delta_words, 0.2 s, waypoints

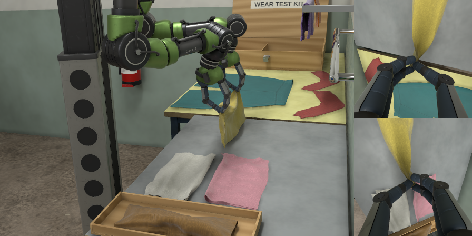R 124 460 1365, 31 95 -10, 90 -32 -31, 0, tips 0 -8 145, 12 4 146, -12 4 146. L 206 461 1605, 30 95 -10, -90 31 31, 0, tips 0 8 143, 12 -3 146, -12 -4 145. Base. Camera 1405, -2 34 94, 100 5 0

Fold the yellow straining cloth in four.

R right 4 up 28 near 3 tipnear 1 tipright 4t500521488i500483491m500483491 L right 4 up 28 near 2 tipnear 1 tipright 4t500483491i500516492m500515492 B500500500
